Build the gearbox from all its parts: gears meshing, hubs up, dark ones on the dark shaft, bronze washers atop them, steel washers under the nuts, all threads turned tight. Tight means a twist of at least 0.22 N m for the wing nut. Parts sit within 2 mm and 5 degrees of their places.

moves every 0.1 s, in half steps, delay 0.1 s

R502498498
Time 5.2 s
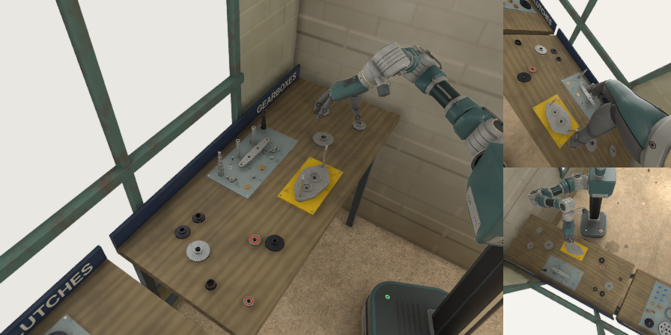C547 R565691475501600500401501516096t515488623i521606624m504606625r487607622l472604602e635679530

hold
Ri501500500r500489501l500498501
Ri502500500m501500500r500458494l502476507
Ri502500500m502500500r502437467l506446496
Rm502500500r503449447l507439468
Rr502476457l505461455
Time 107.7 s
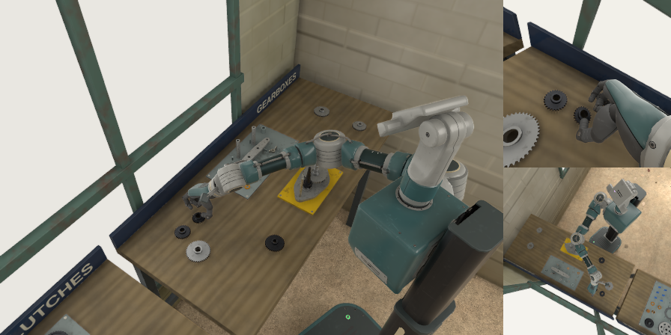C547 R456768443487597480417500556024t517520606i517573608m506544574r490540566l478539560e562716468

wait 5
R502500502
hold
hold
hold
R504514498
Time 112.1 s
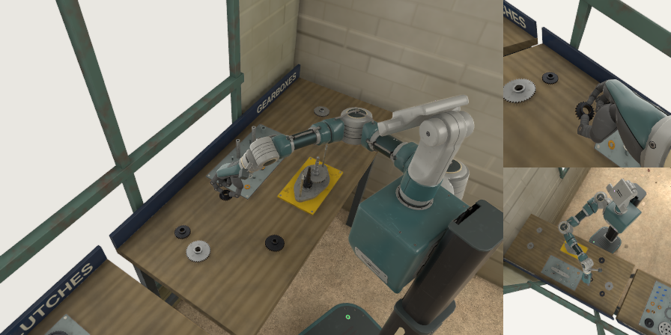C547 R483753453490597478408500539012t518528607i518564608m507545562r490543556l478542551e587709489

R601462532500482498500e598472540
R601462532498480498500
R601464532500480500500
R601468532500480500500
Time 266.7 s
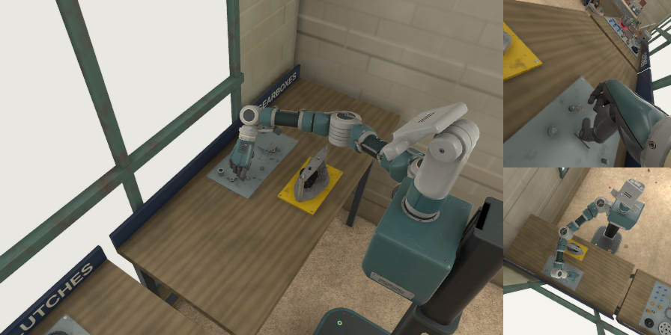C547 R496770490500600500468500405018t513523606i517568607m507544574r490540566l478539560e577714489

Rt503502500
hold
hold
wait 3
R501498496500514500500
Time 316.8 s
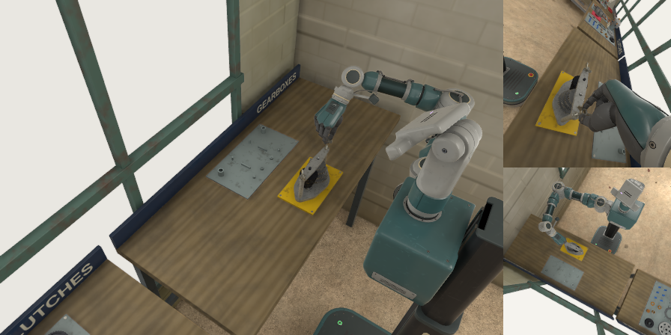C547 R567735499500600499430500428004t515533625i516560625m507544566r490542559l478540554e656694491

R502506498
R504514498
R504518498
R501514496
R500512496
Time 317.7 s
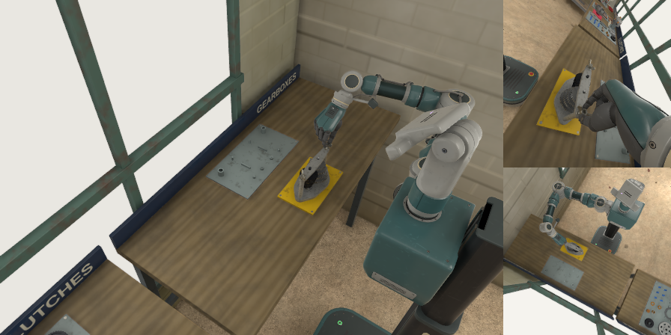C547 R567739499500600499430500428004t515533625i516560625m507544566r490542559l478540554e657694491

R501502496502504500500
R501504496502508500500
R502506498500518500500
R500506498500526500500
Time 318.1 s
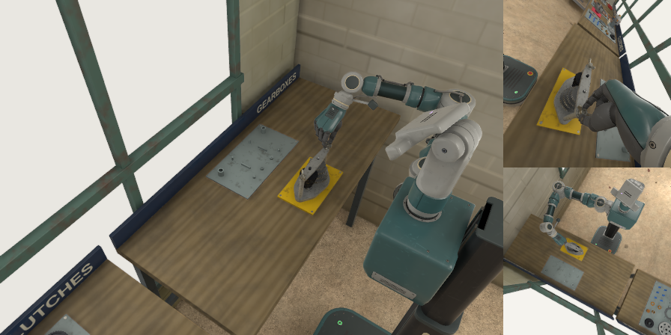C547 R567740499500600500429500430004t515533625i516560625m507544566r490542559l478540554e658694490

R500506498500532500500
R501504496500534502500
R502502498500536502500t501506498m500500501
R501500496500538500500i500495499
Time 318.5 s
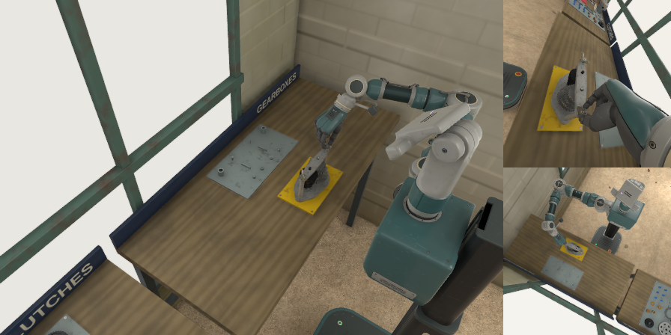C547 R567741499500600499416500446004t515533625i516560625m507544566r490542559l478540554e662693488

R500500498500538500500
R500500498500534500500t501506498i501493498
R500500498502522500500t501505498i501494498
Rt501505499i501493498
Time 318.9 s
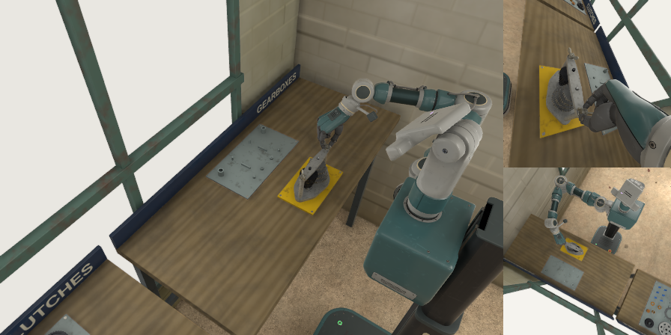C547 R567741499500600499405500469003t515534624i516560626m507544567r490542559l478540554e667691485

Ri500494498
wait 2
Rt501503499i501497499
Rt500499500i500499500
Ri500501500
Rt500498500i499501500
Rt500498500i500502500
Rt500497500i500503500
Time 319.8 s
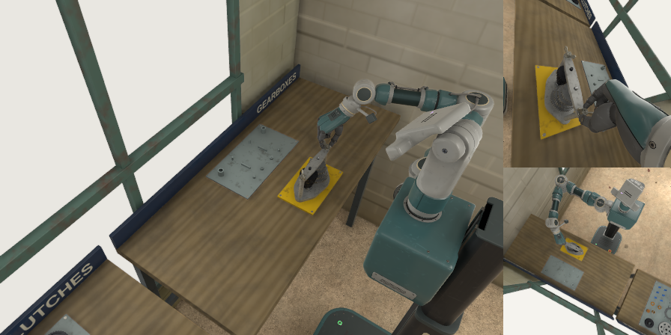C547 R567741499500600500404500472006t515532624i515562626m507544567r490542559l478540554e667691484

Rt500492500i499509500m500500502r500500502l500500502
Rt500487500i499513500m499500505r500498503l501498503
Ri500511500m499500505r500498504l501498503
Rm499500505r500498503l501499503
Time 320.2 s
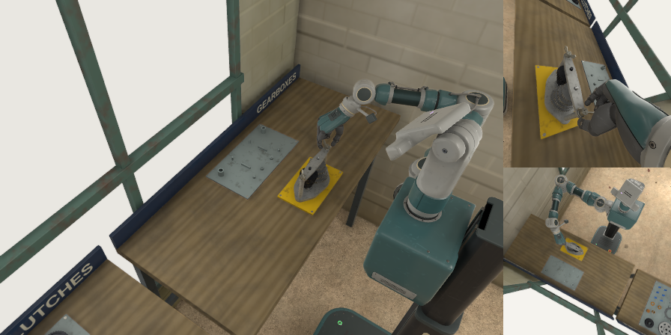C547 R567741499500600500404500472021t515522624i515572626m506544570r490541561l479539556e667691484

Rm500500502r500500502
Rm500500502r500500502
Rr500500502l500500501
Rr500500502l500500501
R504496500l500500501e504504500
R510492501e509504495
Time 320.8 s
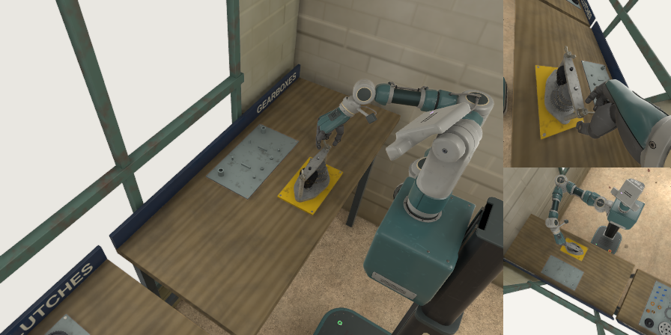C547 R567741499500600500404500472027t514518624i515576626m506543574r490540565l479539559e667691484

R515488506
R513488510
R510490513
R506494513
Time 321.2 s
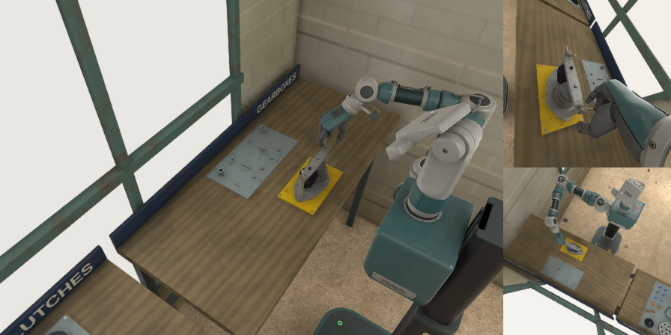C547 R569740501500600500404500472027t514518624i515576626m506543574r490540566l479539559e669691483

R506498513
R508500513
R514500512
R519500510
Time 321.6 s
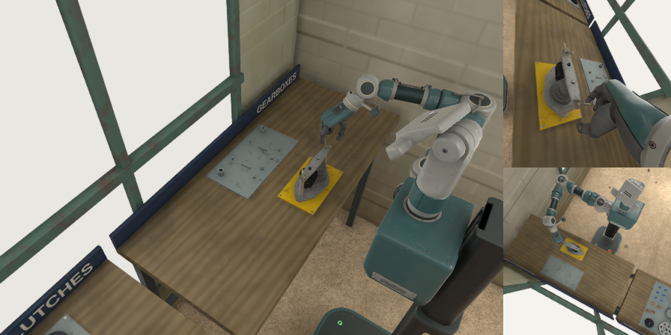C547 R571739504500600500404500472028t514518624i515577626m506544574r490540566l479539559e668691483

R523500505
R524500501i499496499
R523500493
R523500487i500494499
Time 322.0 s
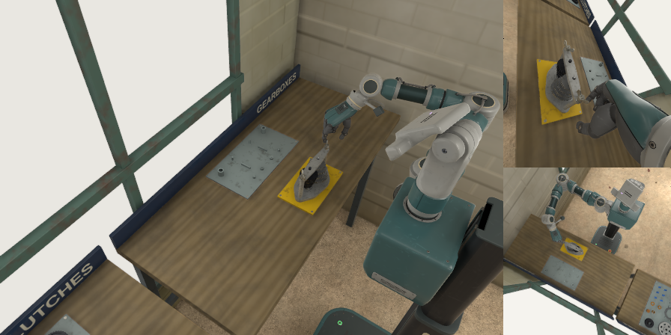C547 R574739506500600500404500472029t514518624i515580626m506544574r490540566l479539559e671690481

R520498481i501493499
R515498478
R509498475i502494500
R502500471i502495500
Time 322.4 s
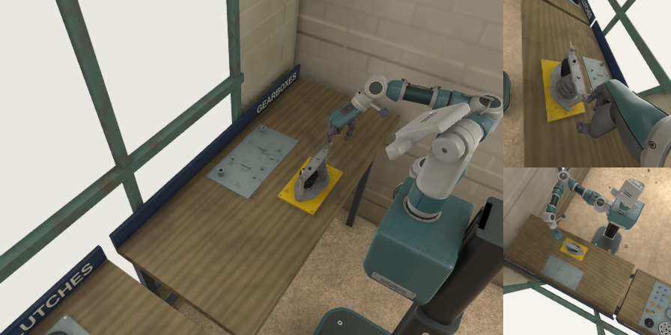C547 R578739503500600500404500473028t514518624i514577625m506544574r490540566l479539559e674689478

R497500472
R491500473
R485500478i500501501
R480500482i500504501
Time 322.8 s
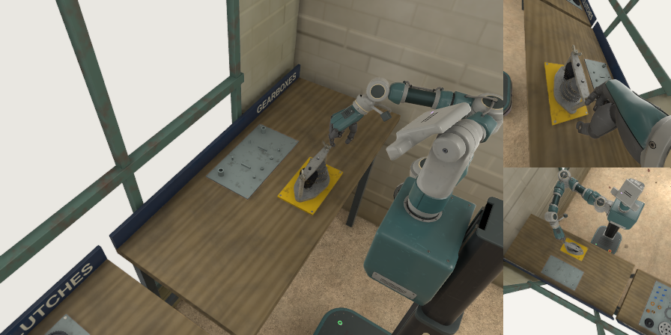C547 R578739500500600500404500473025t514518624i516571624m506543574r490540566l479539559e675689477

R476500489500500500500i500505501
R475500495i500506501
R476500501i499507501
R479500509i499508501
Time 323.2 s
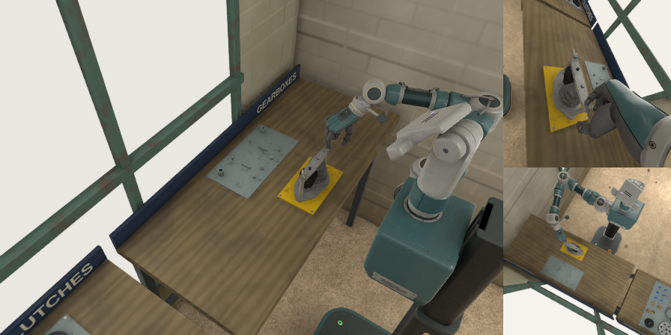C547 R574739497500600500404500472025t515518624i516571625m506543574r490540566l479539559e673689480

R481500512i499508500
R488500518i499507500
R492500519i498505500
R499500522
